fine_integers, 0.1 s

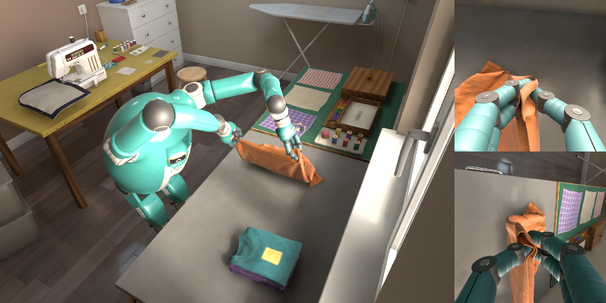R 350 157 204, -1 66 -75, -4 75 66, 0, tips 0 -5 145, 12 4 148, -12 4 147. L 622 162 206, 44 -4 -90, -1 -100 4, 0, tips 0 7 146, 12 -5 148, -12 -3 147. Base. Camera 939 -844 1066, -42 66 -62, 86 51 -5
35025,15720,20408,-679,29280,11070,0,0,-452,14530,1152,393,14779,-1151,355,14712,62165,16215,20614,30169,37,7059,0,0,665,14602,1152,-498,14780,-1151,-334,14700,0,0,0

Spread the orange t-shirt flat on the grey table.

35033,13746,18666,-919,29336,11003,0,0,1841,13206,1152,-1691,13643,-1152,-1444,13722,62198,14526,18827,30575,87,6758,0,0,-1731,13152,1152,1568,13693,-1152,1554,13663,-1,-16,1
